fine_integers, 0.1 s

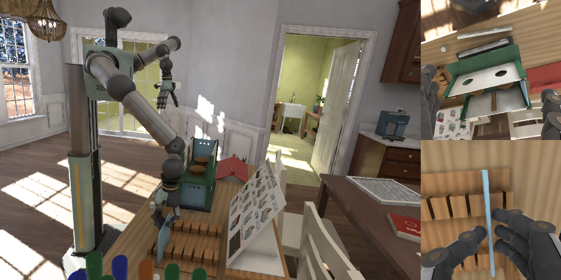R 446 -602 147, -8 1 -100, -98 16 8, 9, tips 0 -15 144, 23 11 147, 0 12 146, -23 11 147. L 378 19 516, 13 -9 -99, 53 85 -1, 126, tips 0 76 145, 23 -74 147, 0 -74 147, -23 -74 147. Base. Camera 527 -1390 709, 8 96 -27, 99 -6 9
44637,-60171,14662,20056,-23518,-914,914,0,-1469,14448,2303,1085,14664,0,1215,14639,-2303,1128,14672,37760,1883,51638,8189,28767,-727,12610,0,7558,14536,2303,-7422,14683,0,-7362,14673,-2303,-7401,14673,0,0,0

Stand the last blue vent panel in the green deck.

44668,-60167,14654,20057,-23519,-912,158,0,-1069,14448,2303,585,14664,0,811,14641,-2303,628,14672,37778,1932,51664,8192,28766,-721,12598,0,7545,14543,2303,-7415,14689,0,-7314,14684,-2303,-7333,14689,-6,-10,-2
